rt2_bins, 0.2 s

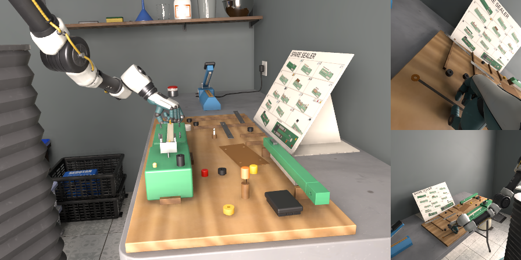R 568 -266 13, 2 -6 -100, 29 -96 6, 2, tips 18 34 106, 19 60 108, 6 43 75, -10 40 66, -21 39 59. Base. Camera -435 -810 315, 88 39 -27, 40 -92 -5

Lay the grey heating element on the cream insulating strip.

0 128 128 128 128 128 128 255 128 132 129 128 124 128 128 128 128 128 128 128 128 128 128 128 128 128
